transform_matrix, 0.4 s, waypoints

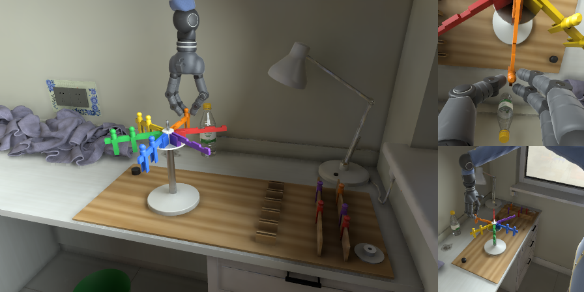R 839 -270 259, -5 3 -100, -1 100 3, 14, tips 0 -20 177, 15 20 179, -15 14 177. Base. Camera -56 -615 558, 88 24 -41, 25 -97 -1
matrix: -0.999 -0.010 -0.050 0.839 -0.011 1.000 0.026 -0.270 0.050 0.026 -0.998 0.259; gripper: 0.014; thumb: 0.000 -0.020 0.177; index: 0.015 0.020 0.179; middle: -0.015 0.014 0.177
base: 0.000 0.000 0.000

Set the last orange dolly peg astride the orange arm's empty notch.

matrix: -0.999 -0.010 -0.051 0.839 -0.011 1.000 0.025 -0.270 0.050 0.026 -0.998 0.260; gripper: 0.024; thumb: 0.000 -0.025 0.177; index: 0.015 0.023 0.178; middle: -0.015 0.022 0.178
